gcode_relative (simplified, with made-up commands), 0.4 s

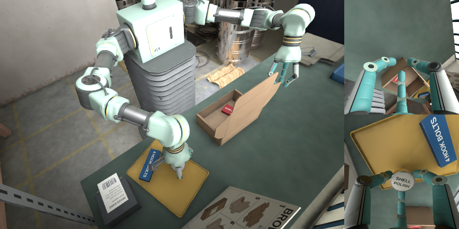R 602 -306 860, 0 0 -100, -87 50 -1, 50, tips 0 -31 147, 30 18 147, -29 17 147. L 618 240 944, 26 -24 -94, 95 -13 29, 29, tips 0 23 146, 20 -11 147, -20 -11 147. Base. Camera 838 -431 1503, -54 31 -78, 59 80 -10

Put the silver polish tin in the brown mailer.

T1 G91 G1 X-26.9 Y93.3 Z17.4 A0.0 B0.3 C-8.2 S35.5
T2 G91 G1 X0.0 Y0.0 Z0.0 A0.0 B0.0 C0.0 S29.2
